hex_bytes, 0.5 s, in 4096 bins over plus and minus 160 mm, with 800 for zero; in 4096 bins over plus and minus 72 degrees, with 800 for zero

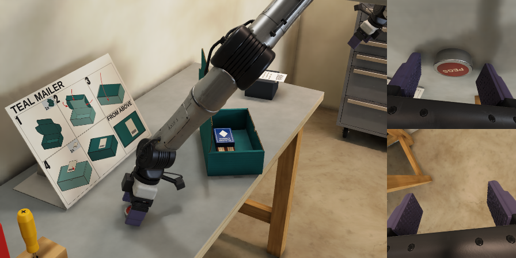R 695 627 1807, -33 87 36, 72 -1 70, 94. L -150 757 890, -38 92 -8, 20 0 -98, 80. Base. Camera 778, 0 50 86, 100 -1 0

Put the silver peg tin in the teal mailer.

80080080080080080000080780081D80080080092B800800800
